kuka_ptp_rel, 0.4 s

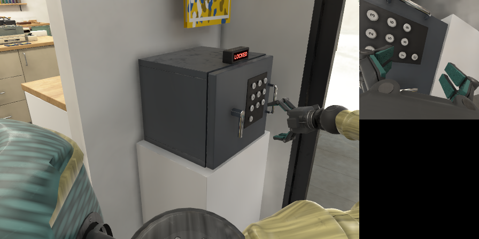R joints 118 84 51 94 157 22 -161, 815 -595 879, 81 47 -34, -29 -18 -94, 112. Torso joints 485. Camera -121 -211 1300, 92 -3 -40, -4 -100 -2

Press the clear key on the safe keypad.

PTP_REL {A1 -13.88, A2 -2.68, A3 12.77, A4 -3.01, A5 2.92, A6 -0.42, A7 -2.59}
GRIP(56.6)
